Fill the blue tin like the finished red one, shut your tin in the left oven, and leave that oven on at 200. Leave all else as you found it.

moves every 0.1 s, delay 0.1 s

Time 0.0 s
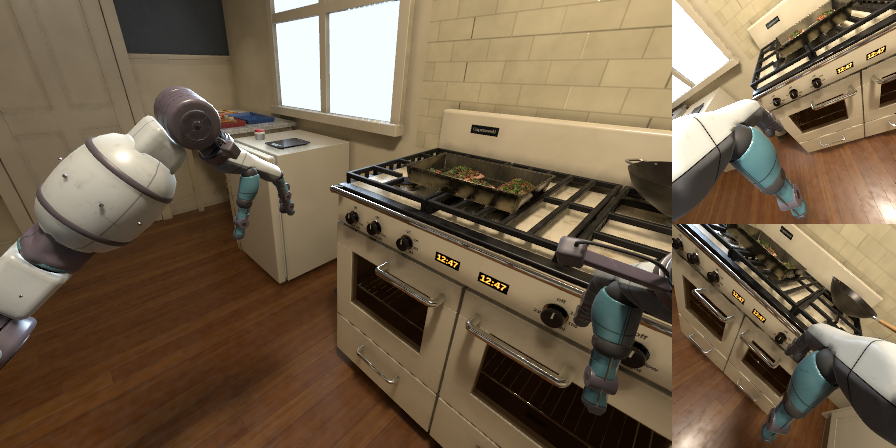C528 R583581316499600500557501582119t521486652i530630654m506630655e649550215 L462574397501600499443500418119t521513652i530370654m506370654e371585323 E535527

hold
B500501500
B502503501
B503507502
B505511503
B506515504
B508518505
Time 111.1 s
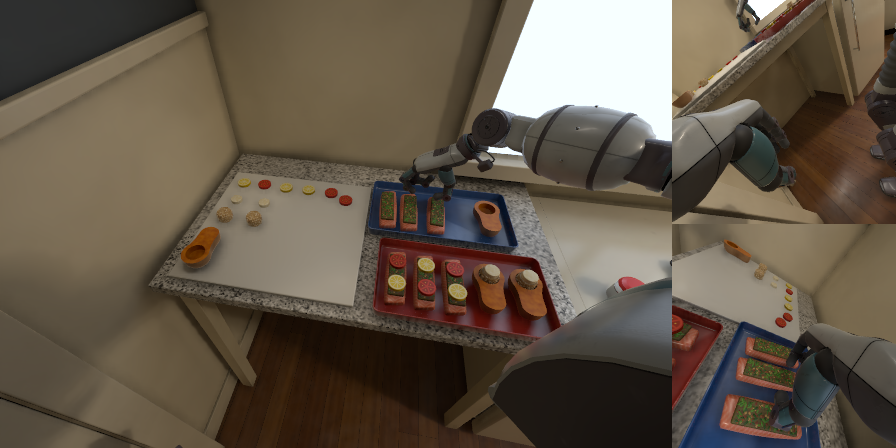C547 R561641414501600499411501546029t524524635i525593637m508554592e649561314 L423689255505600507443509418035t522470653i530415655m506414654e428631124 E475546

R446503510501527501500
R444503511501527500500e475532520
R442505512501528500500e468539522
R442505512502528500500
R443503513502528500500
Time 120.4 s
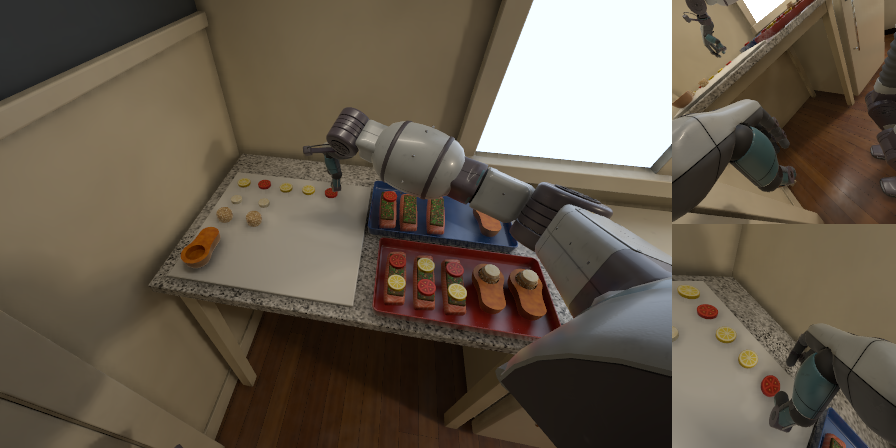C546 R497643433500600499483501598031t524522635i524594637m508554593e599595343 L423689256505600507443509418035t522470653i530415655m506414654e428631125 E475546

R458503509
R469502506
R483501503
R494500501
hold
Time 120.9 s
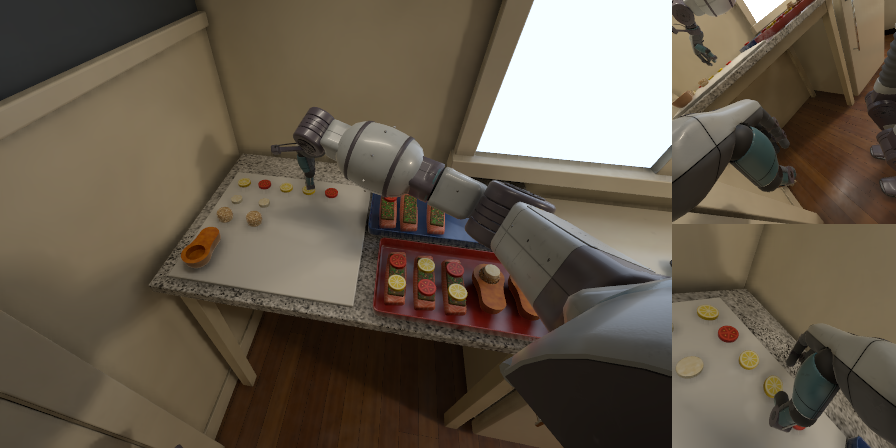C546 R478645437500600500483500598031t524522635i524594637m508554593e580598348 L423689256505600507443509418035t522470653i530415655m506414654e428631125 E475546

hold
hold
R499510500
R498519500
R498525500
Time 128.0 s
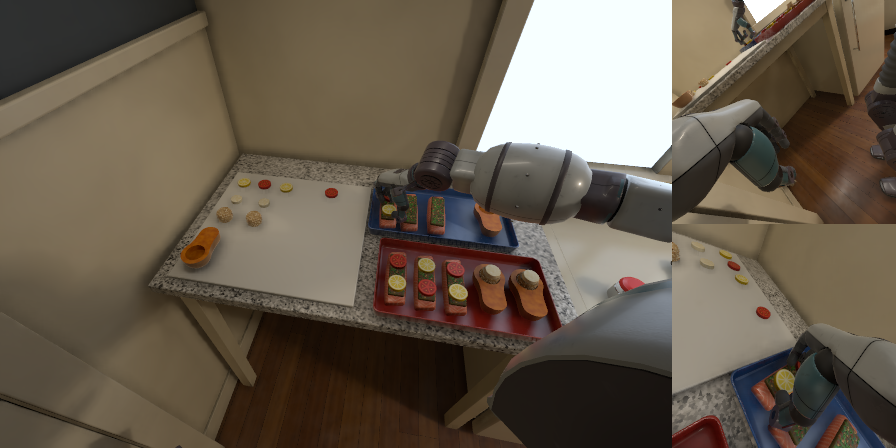C547 R538650408500600500458500591030t524524633i524594635m508554592e642575318 L423689255505600507443509418035t522470653i530415655m506414654e428631124 E475546

R471477512
R456490518e466524526
R444501523
R439502526
R438505524
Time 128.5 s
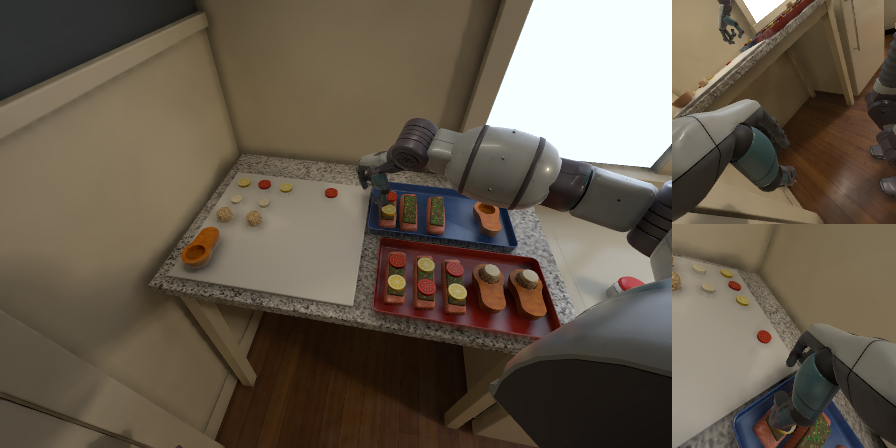C546 R522641415500600500458500591030t524523635i524593637m508554592e630582328 L423689256505600507443509418035t522470653i530415655m506414654e428631125 E475546

R438504524
R438503524
R438504525e439515526
R438505525e439511524
R439504525e438508521
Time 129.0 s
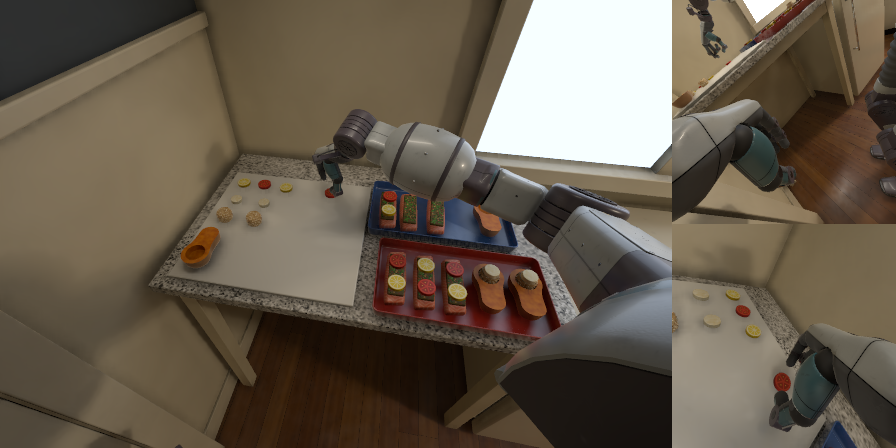C546 R492643427500600499458501591030t524523635i524593637m508554592e601595342 L423689256505600507443508418035t522470653i530415655m506414654e428631125 E475546

R441505523e439506518
R445503521
R456503517
R468503513
R484502508
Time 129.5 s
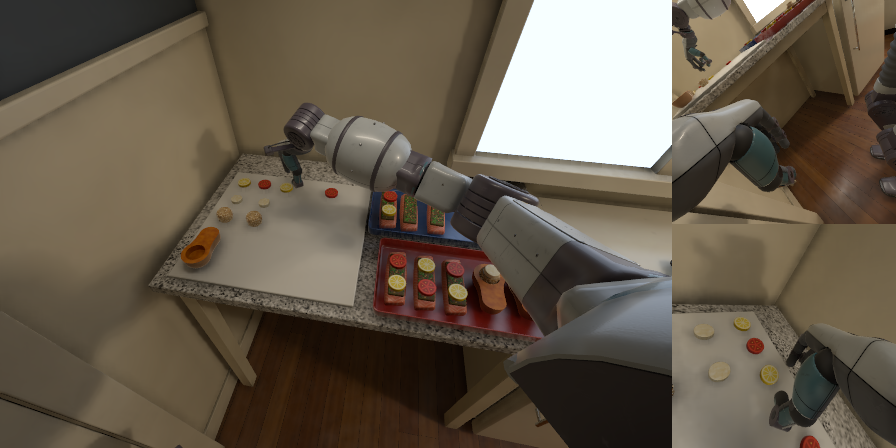C547 R464644438500600499458501591030t524523635i524593637m508554592e572597351 L423689255505600507443508418035t522470653i530415655m506414654e428631124 E475546

R494501503
hold
hold
hold
R500510500
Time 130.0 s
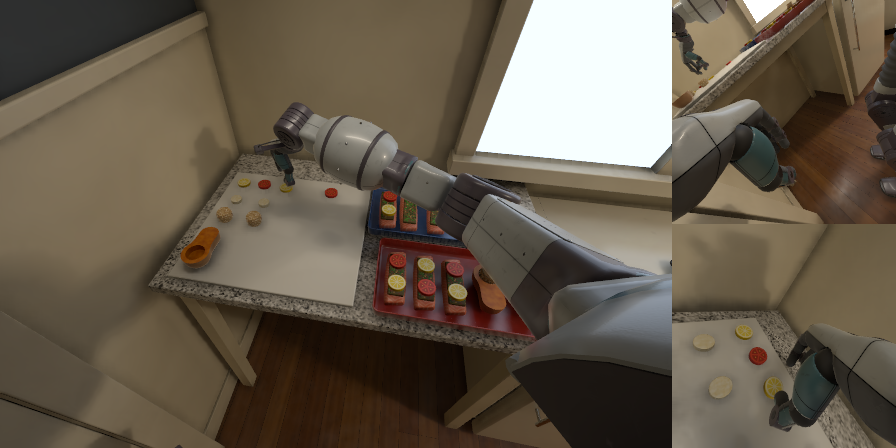C546 R459645440500600500458500591030t524523635i524593637m508554592e566597352 L423689255505600507443509418035t522470653i530415655m506414654e428631124 E475546

R500519500
R500525500
R499521501
R499516500
R499514499
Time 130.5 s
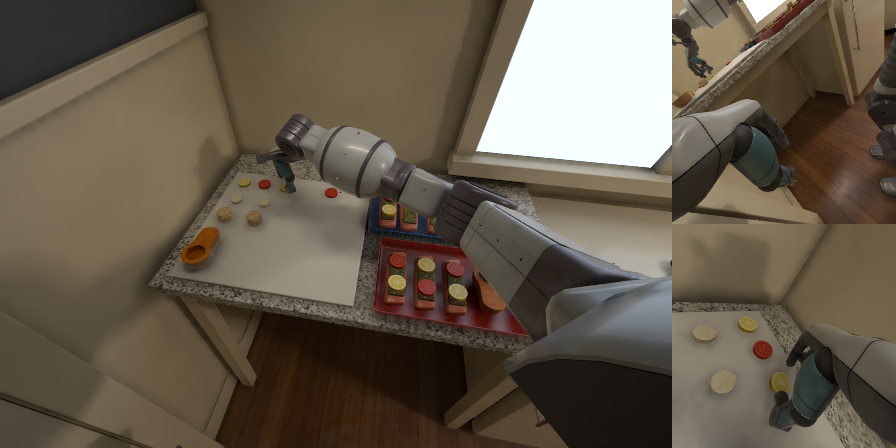C547 R459652440500600500458500591030t524523635i524593637m508554592e565600350 L423689255505600507443509418035t522470653i530415655m506414654e428631124 E475546

R500512500
R500511500
R500507500
hold
Rt500502498i500499499
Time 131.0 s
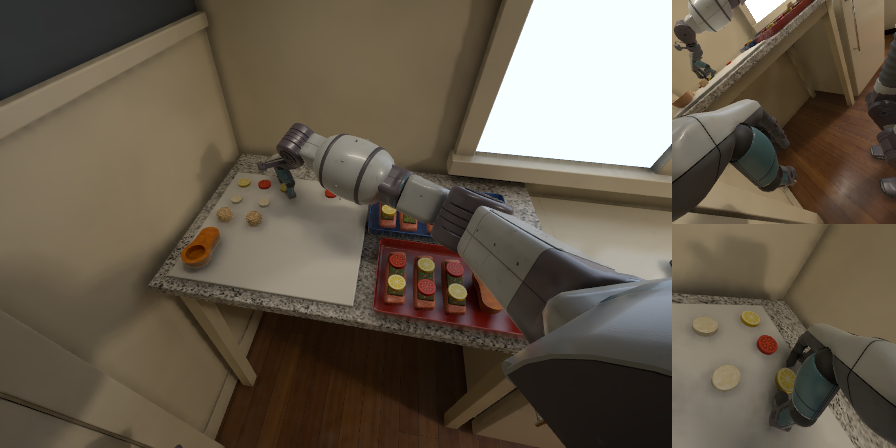C546 R459657440500600501458499591030t524523635i524593636m508554592e564602349 L423689256505600507443509418035t522470653i530415655m506414654e428631125 E475546

Rt500505498i500495499
hold
Ri500495501
Rt500504500i500496501
Ri500496501
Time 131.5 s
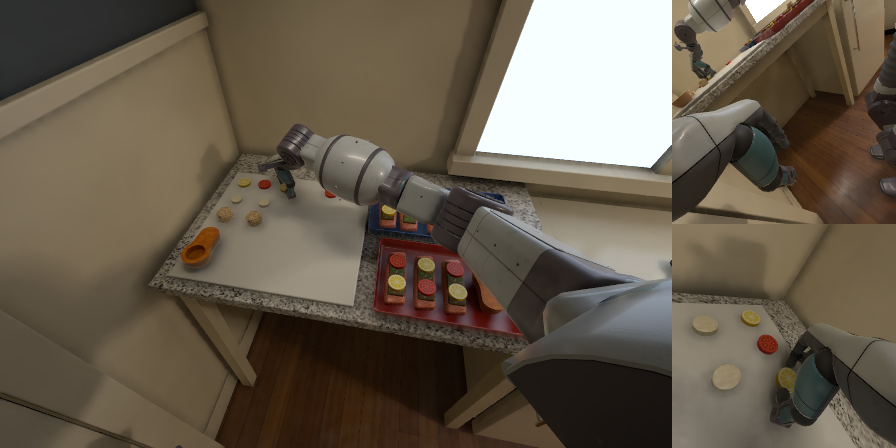C546 R459658440500600501458499591023t524528633i525589634m508554592e565602349 L423689255505600507443509418035t522470653i530415655m506414654e428631125 E475546

Ri500496500
Rt500499500i500499500
Rm500500497
Rt500501499i500498500m500500496
Rm500500496
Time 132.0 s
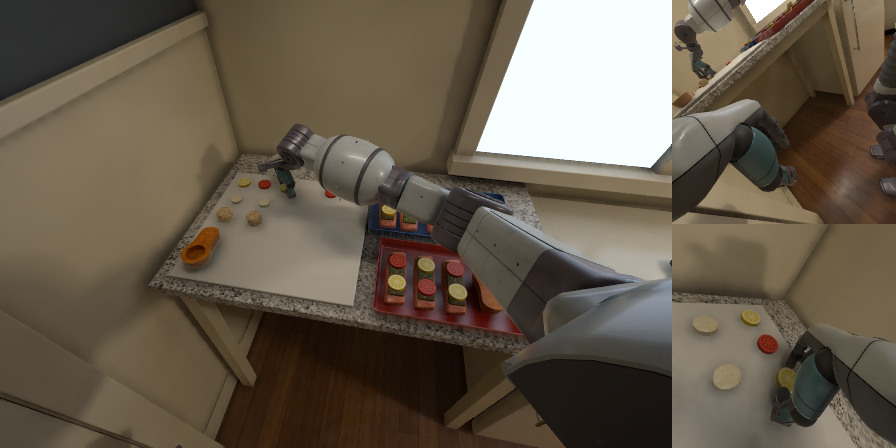C546 R459658440500600501458499591021t524529633i525586634m508554592e565602349 L423689255505600507443509418035t522470653i530415655m506414654e428631125 E475546

Rm500500497
Rm500500497
hold
R500499499
R500493499
R500483500e503490505
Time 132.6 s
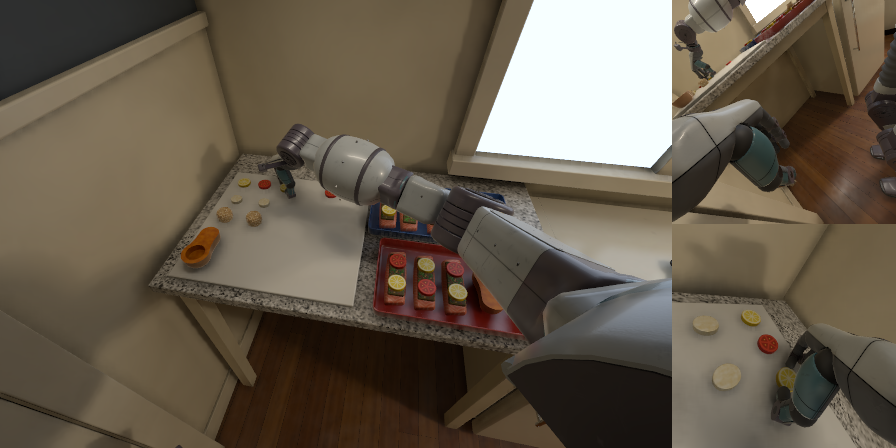C546 R459658440500600500458500591020t524530633i525586635m509554586e565602349 L423689255505600507443509418035t522470653i530415655m506414654e428631124 E475546

R500472501
R506465500
R516466496499500500500
R531471494
R546483491
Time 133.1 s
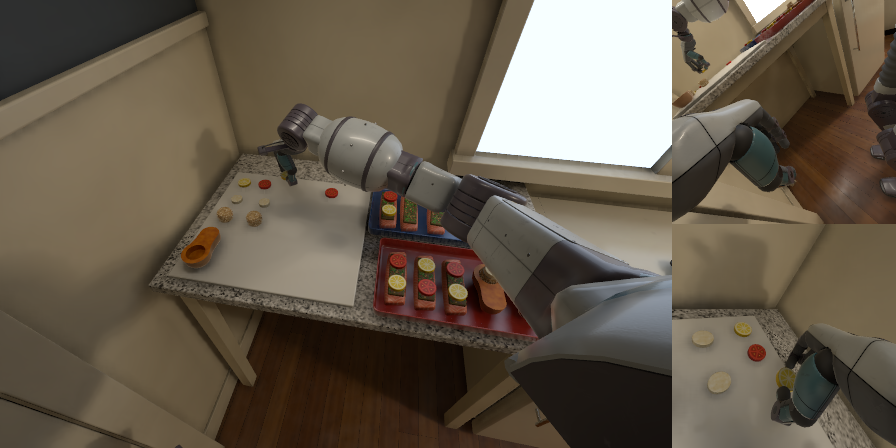C546 R463643439500600501458499591020t524530633i525586635m509554586e569597351 L423689256505600507443509418035t522470653i530415655m506414654e429631124 E475546

R558497488e556495488
R564501488
R565501488
R565502487
R564502486
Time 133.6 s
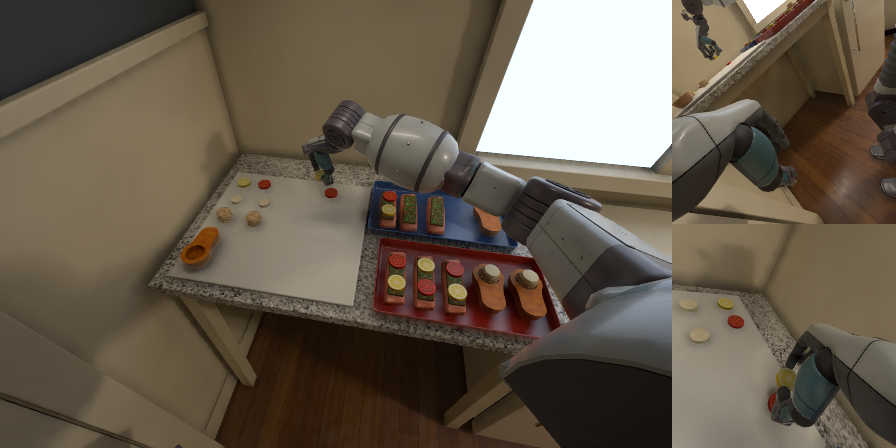C547 R492641434500600501458499591020t524530633i525586635m509554586e595594345 L423689256505600507443509418035t522470653i530415655m506414654e428631124 E475546

R564501487
R565501487e554478475
R565502488e553474474
R565501488
R564502487
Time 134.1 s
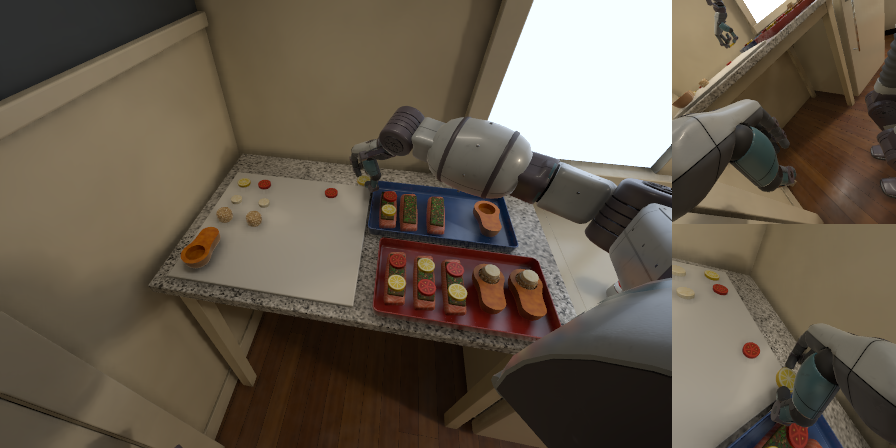C546 R524641427500600501458499591020t524530633i525586635m509554586e623585333 L423689255505600507443509418035t522470653i530415655m506414654e428631124 E475546

R562500488
R558501488
R550501490
R538501492
R524501495
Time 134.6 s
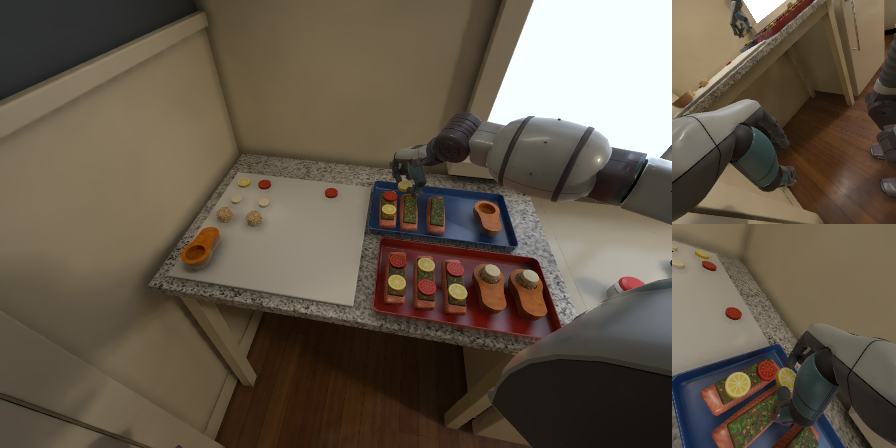C546 R552641422500600500458500591020t524530633i525586635m509554586e643570319 L423689255505600507443509418035t522470653i530415655m506414654e428631124 E475546

R511501498
hold
hold
hold
R498511500
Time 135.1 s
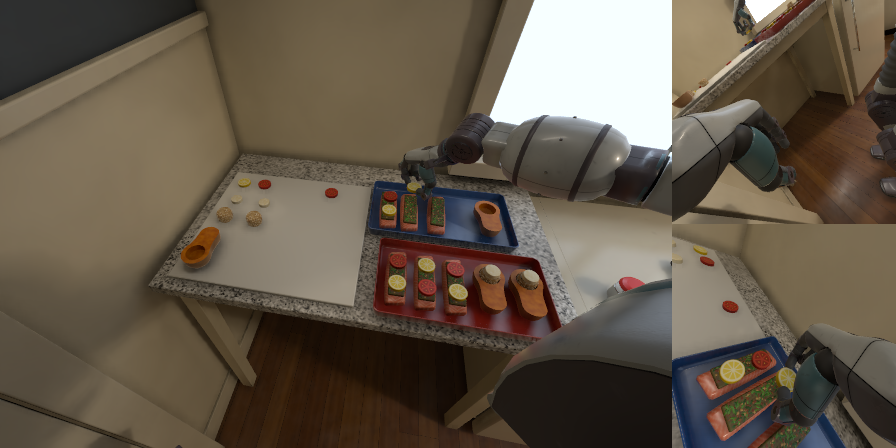C547 R557642421500600500458500591020t524530633i525586635m509554586e647566316 L423689255505600507443509418035t522470653i530415655m506414654e428631124 E475546

R498521499
R498525499
R499518500
R499514500
R499512499
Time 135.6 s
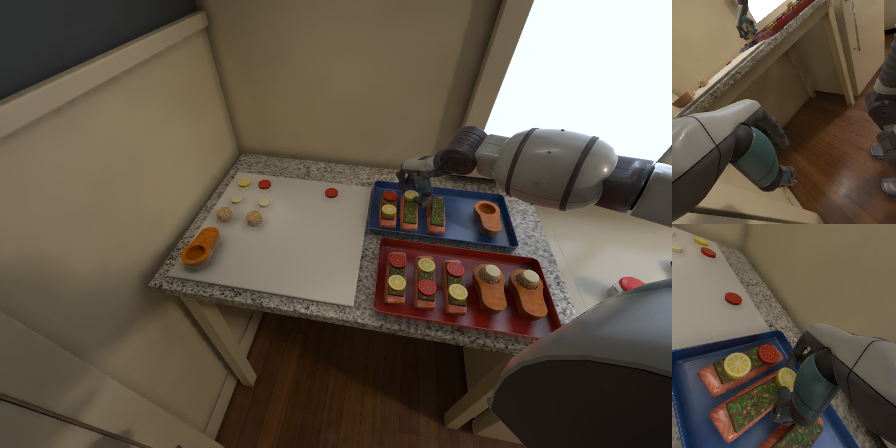C547 R556650420500600500458500591020t524530633i525586635m509554586e646570316 L423689255505600507443509418035t522470653i530415655m506414654e428631124 E475546

R500507500i500499500
R500504500t500499500i500501500
hold
Rt500498500i500501500
Ri500501500
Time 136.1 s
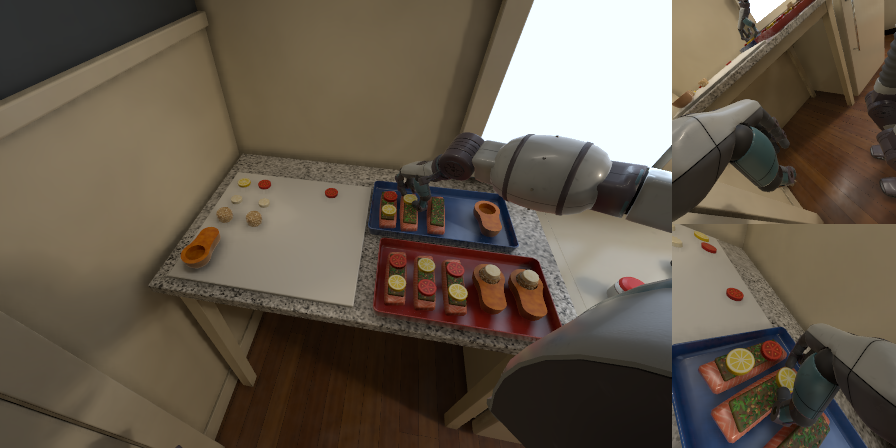C546 R556653421500600500458500591021t524529633i525587635m509554586e645572316 L423689255505600507443509418035t522470653i530415655m506414654e428631124 E475546

Rt500497500i500503500
Rt500498500i499503500m500500503
Rm500500505
Rt500499501i499502500m500500505
Rt501498501i500502500m500500504
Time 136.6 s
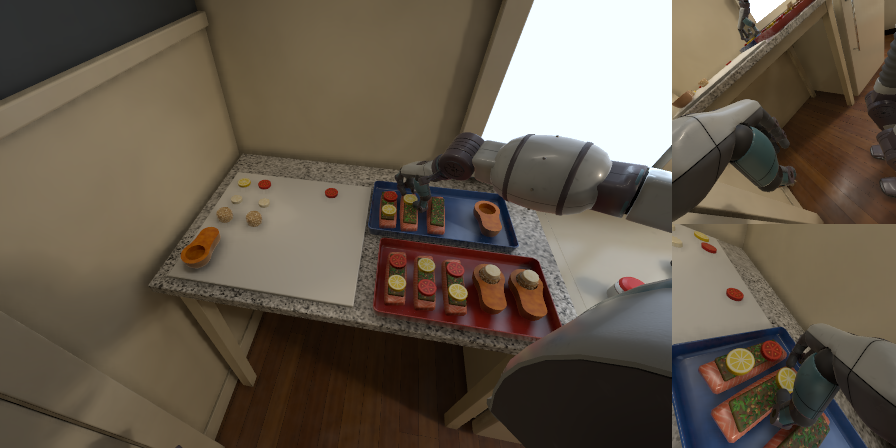C546 R556653421500600500458500591026t524526633i525590635m508554589e645572316 L423689255505600507443509418035t522470653i530415655m506414654e428631124 E475546

Ri500502500
Rt500499500
R500498500
R500491500
R499481500
R493472502
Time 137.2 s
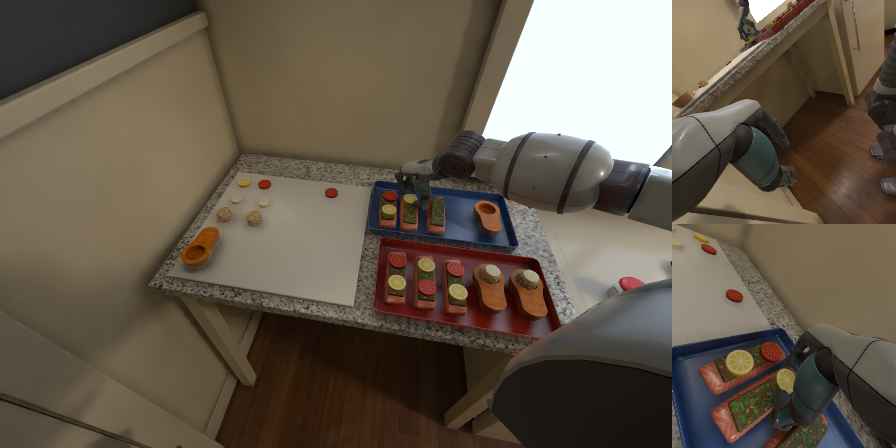C547 R556651420500600500458500591029t524524633i525592635m508554592e645571316 L423689255505600507443509418035t522470653i530415655m506414654e428631124 E475546

R483470504t500499501i500501501
R465480507e482513517
R449493511t500499501e470525525
R438503514
R434505515
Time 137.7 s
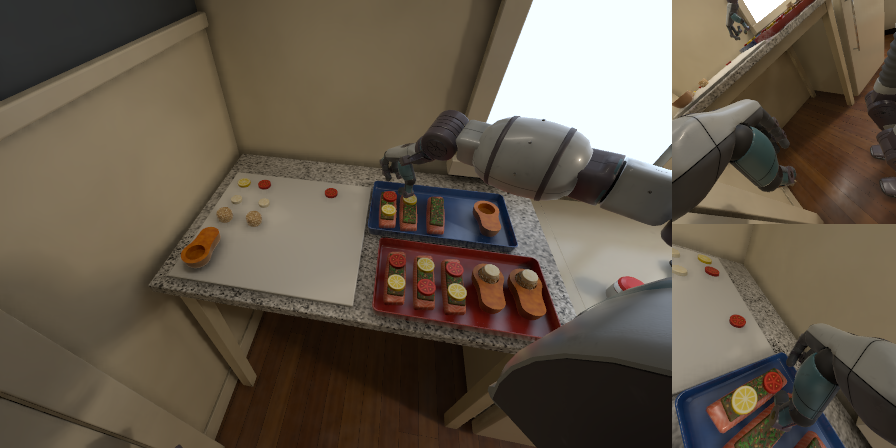C546 R541642424500600500458500591030t524523634i525593636m508554592e639574322 L423689256505600507443509418035t522470653i530415655m506414654e428631125 E475546

R433505515
R434504514
R437505513
R442504513e451518523
R453504511e461511518
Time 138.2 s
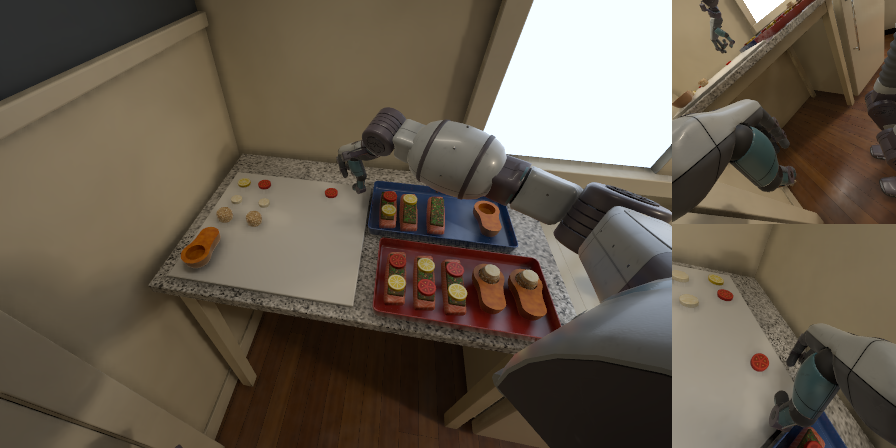C546 R511644430500600499458501591030t524523635i525593636m508554592e614590337 L423689256505600507443508418035t522470653i530415655m506414654e428631125 E475546

R467502508
R483503503
hold
hold
hold
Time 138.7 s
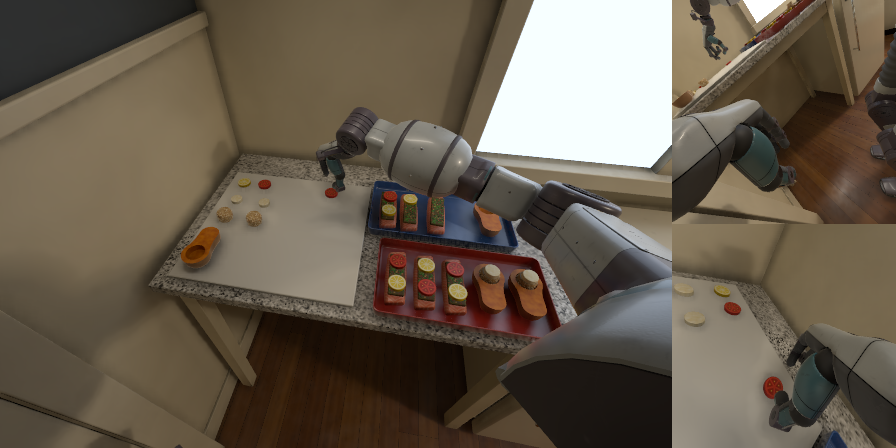C546 R496645433500600500458500591030t524523635i525593636m508554592e601594342 L423689256505600507443509418035t522470653i530415655m506414654e428631125 E475546

R500500500
R499505500
R499514500
R499522500
R499523500
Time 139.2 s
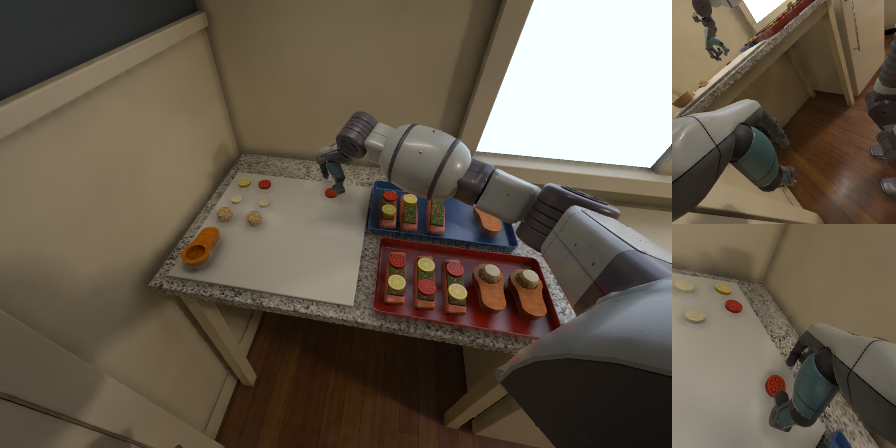C546 R496648433500600500458500591030t524523635i525593636m508554592e601595342 L423689256505600507443509418035t522470653i530415655m506414654e428631125 E475546

R499519500
R500516499
R500512500
R500511500
R500509500
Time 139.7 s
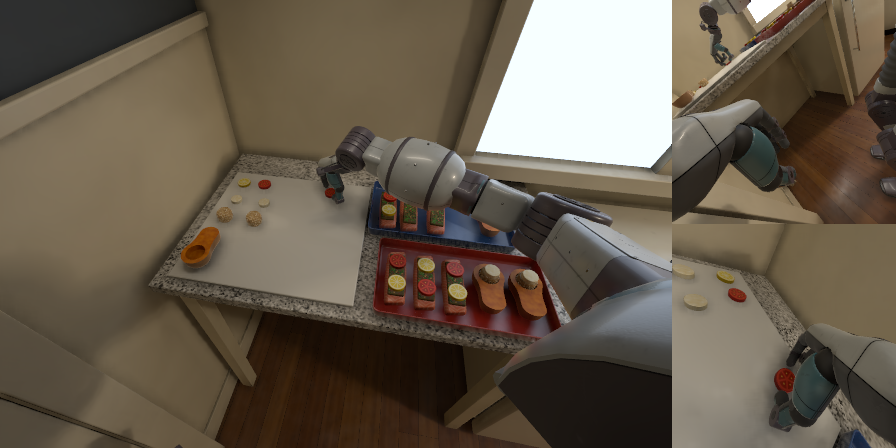C546 R496657433500600500458500591030t524523635i525593636m508554592e600599340 L423689256505600507443509418035t522470653i530415655m506414654e428631125 E475546

hold
Ri499501501
hold
Rt500504499i500496500
Rt500505499i500495500
hold
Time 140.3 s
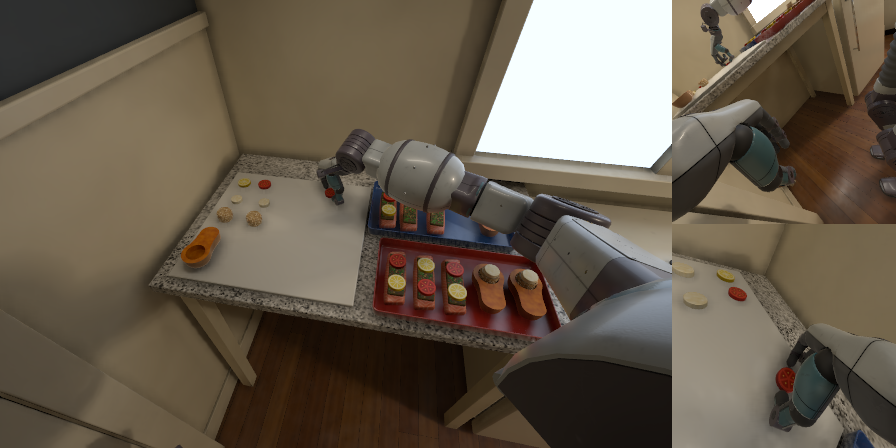C546 R496658434499600500458499591029t524524634i524593635m508554592e600599340 L423689256505600507443509418035t522470653i530415655m506414654e428631125 E475546

Ri500495500
Rt500504500i500495500
Ri500495500
Rt500499499i500500501
Rt500500499i500499500m500500498
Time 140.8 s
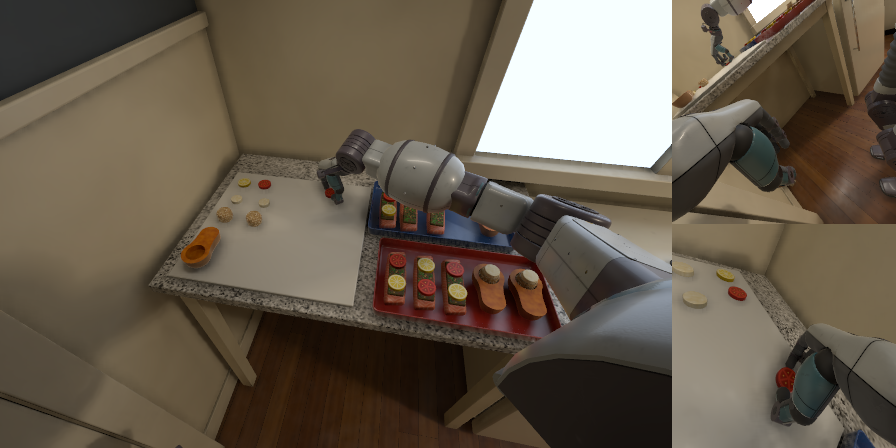C546 R496658434499600500458499591020t524529634i525586635m508554592e600599340 L423689256505600507443509418035t522470653i530415655m506414654e428631125 E475546

Rm500500497
Rt501502500i500498500m500500496
Rm500500496
hold
Ri500498500m500501498
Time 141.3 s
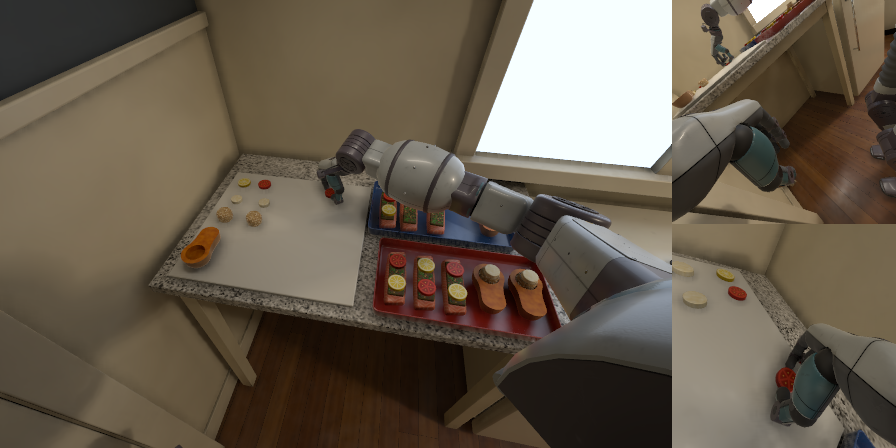C546 R496658434500600500458500591020t524529633i525586635m509554588e600599340 L423689256505600507443509418035t522470653i530415655m506414654e428631125 E475546

R500501499
R500496500m500500499
R500488500t499502499
R500476500
R502467499
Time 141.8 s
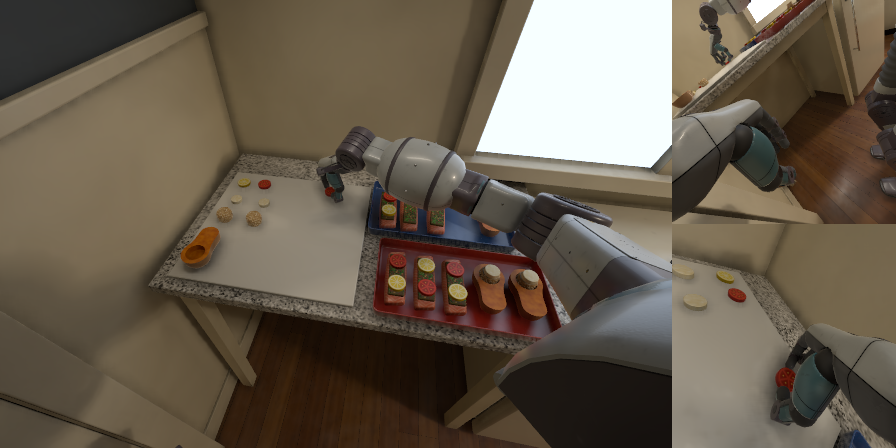C547 R496655433500600500458500591020t524530633i525586635m509554586e600599340 L423689255505600507443509418035t522470653i530415655m506414654e428631124 E475546

R512464494e516482501
R524467488e528480495
R540479480e543480485
R552493474
R560501470t500501500i500497499
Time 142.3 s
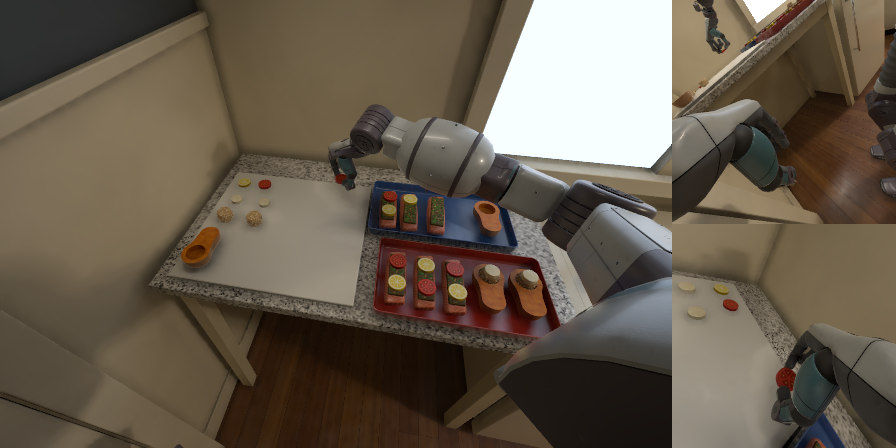C546 R507641428500600501458500591019t524530633i525586635m509554586e611591339 L423689256505600507443509418035t522470653i530415655m506414654e428631125 E475546

R561501470
R561502469
R560503470
R558502471
R554502473
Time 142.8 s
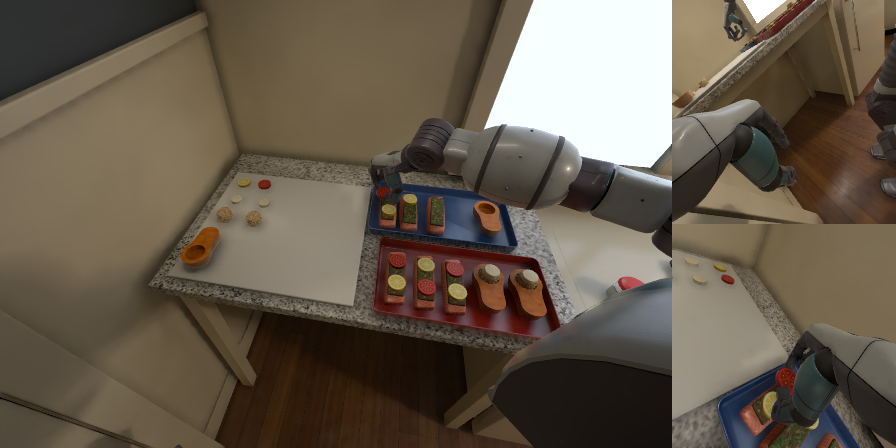C546 R537641413500600501458499591019t524530633i525585635m509554586e638577322 L423689256505600507443509418035t522470653i530415655m506414654e428631125 E475546

R543501478
R531501485
R516501492
hold
hold
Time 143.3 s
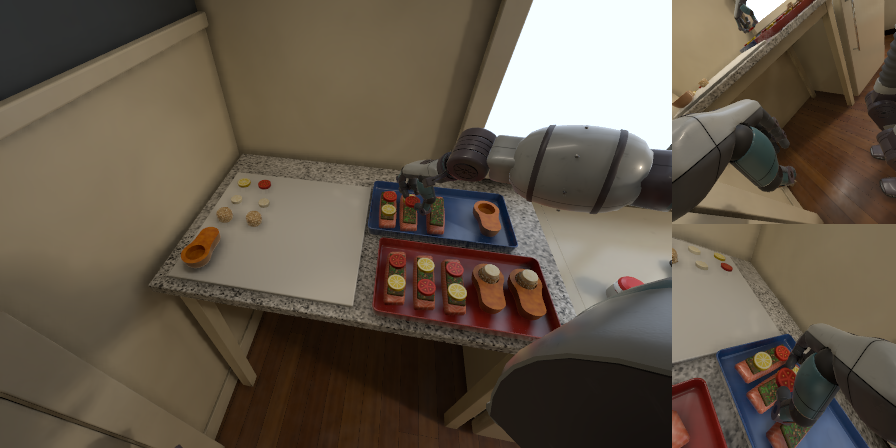C546 R553642405500600500458500591019t524530633i525585635m509554586e652560311 L423689256505600507443509418035t522470653i530415655m506414654e428631125 E475546

hold
hold
hold
R501511501
R501521502
R501525502
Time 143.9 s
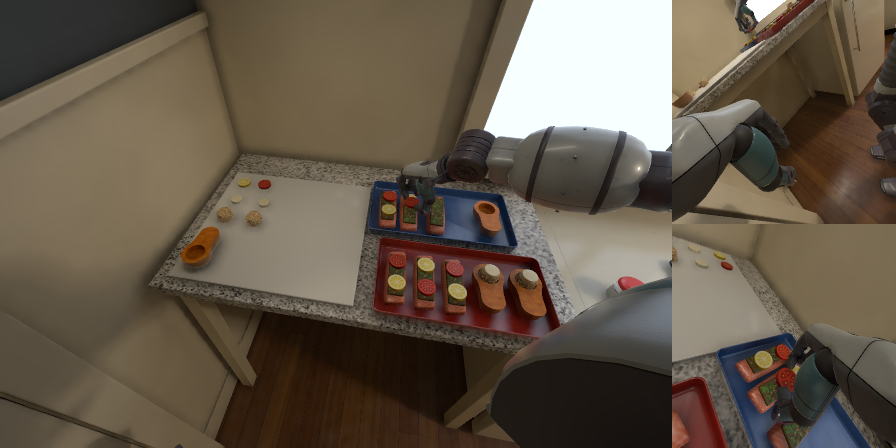C546 R553644405500600500458500591019t524530633i525585635m509554586e652561311 L423689256505600507443509418035t522470653i530415655m506414654e428631125 E475546

R501518503
R501514501
R501512500i500498500
R500508499t500501500i500499500
R500504500t500499500i500501500
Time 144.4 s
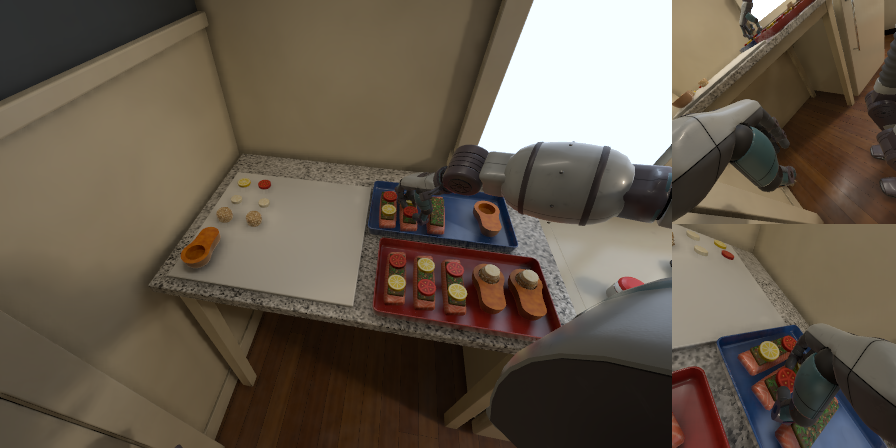C546 R554653406500600500458500591019t524530633i525585635m509554586e650565312 L423689256505600507443509418035t522470653i530415655m506414654e428631125 E475546

hold
Rt500499500i500501500
Rt500498500i500501500
Rt500496500i499503499
Rt500496500i499504500
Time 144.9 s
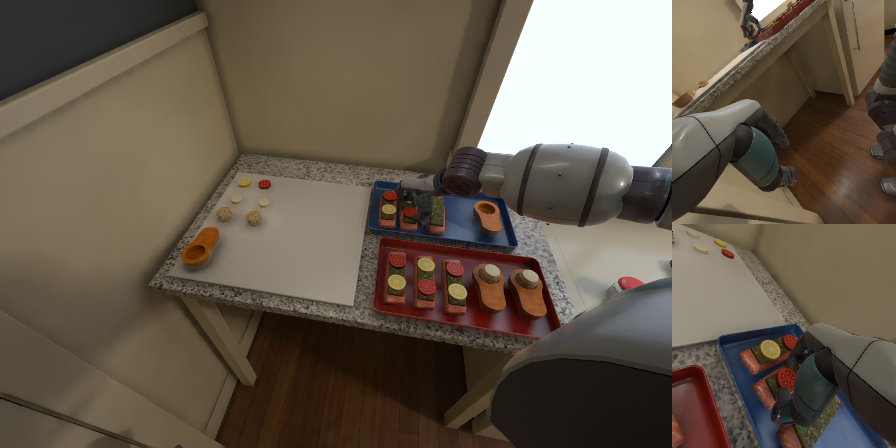C546 R554653406500600500458500591022t524528634i525587635m509554586e650565311 L423689256505600507443509418035t522470653i530415655m506414654e428631125 E475546

Rt500498500m500500502
Ri500502500m500500505
Rt501499500i500502500m500500505
Rm500500504
Rm500500503
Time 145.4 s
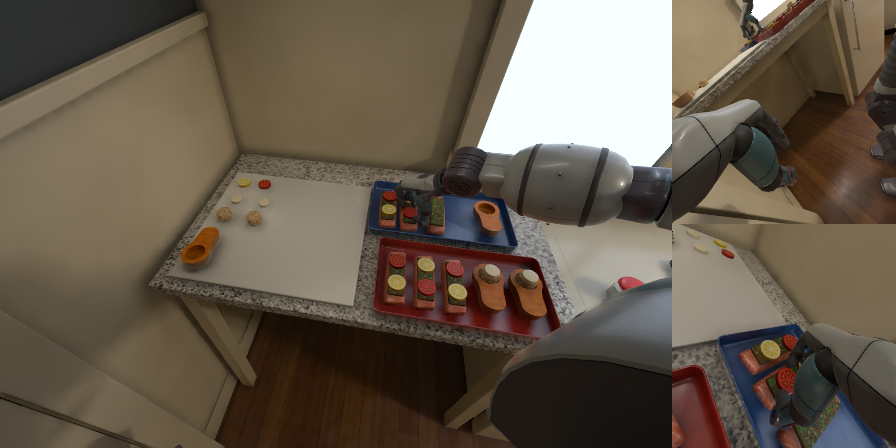C546 R554653406500600500458500591028t524525634i525591635m509554590e650565311 L423689256505600507443509418035t522470653i530415655m506414654e428631125 E475546

R500498500
R500490500
R498480501
R494471502
R485471505t499499501i499502501e496497507
R470479511e485515516
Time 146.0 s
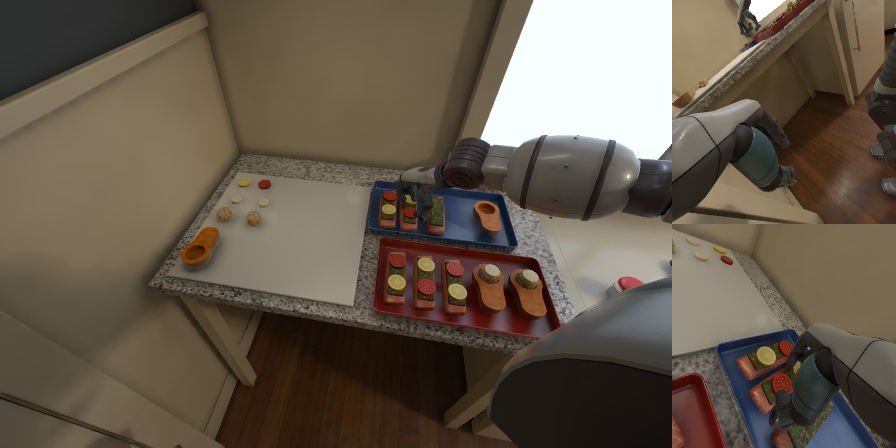C546 R553646406500600500458500591028t524524634i525592635m509554593e651563312 L423689256505600507443509418035t522470653i530415655m506414654e428631125 E475546

R455491516t500499501i500501501
R444501519i500500501
R440503521
R439503521
R439502521
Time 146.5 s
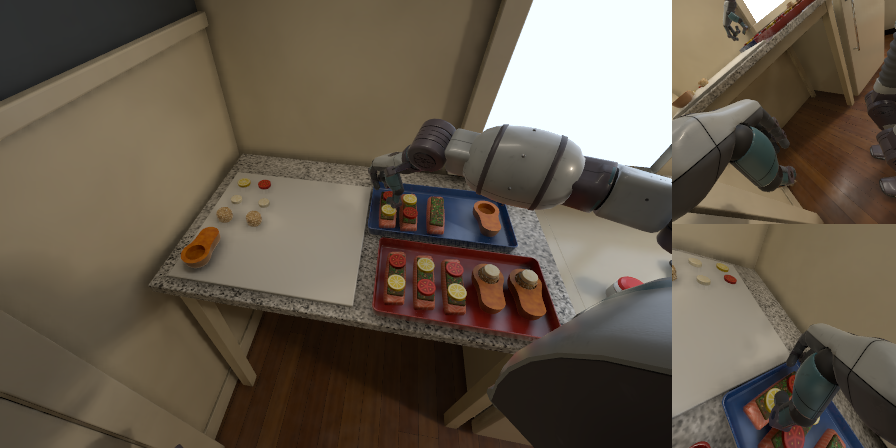C547 R531642414500600499458501591030t524523635i524594637m509554593e637578323 L423689256505600507443508418035t522470653i530415655m506414654e428631125 E475546

R439502521
R439502521e446524530
R439503521e445519528
R439503521
R439502521
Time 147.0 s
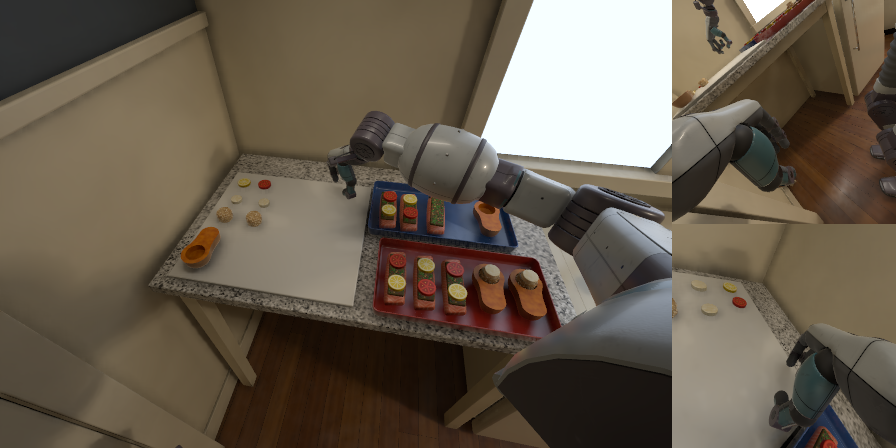C546 R501642424500600499458501591030t524523635i524594637m509554593e610593338 L423689255505600507443508418035t522470653i530415655m506414654e428631124 E475546

R440503521
R440503521
R439502521
R439503521e438499515
R441504520
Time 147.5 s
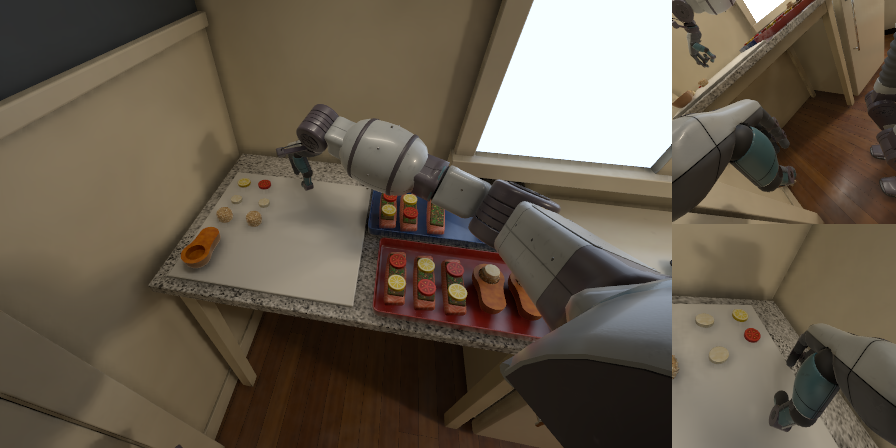C546 R470643434500600499458501591030t524523635i524593637m509554593e579598349 L423689256505600507443508418035t522470653i530415655m506414654e428631125 E475546

R444503520
R450503517
R461502514
R474501510
R488501505
